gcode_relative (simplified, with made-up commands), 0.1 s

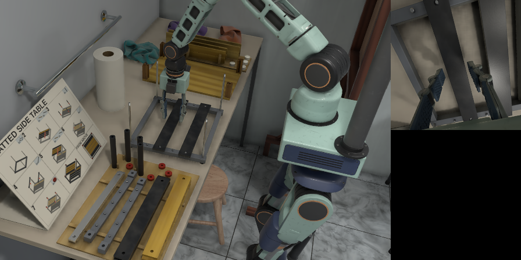R 503 -164 56, 0 0 -100, -100 -2 0, 54. Camera 135 1094 1049, 17 -76 -63, -96 -27 7

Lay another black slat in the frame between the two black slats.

G91 G1 X-0.4 Y3.7 Z15.5
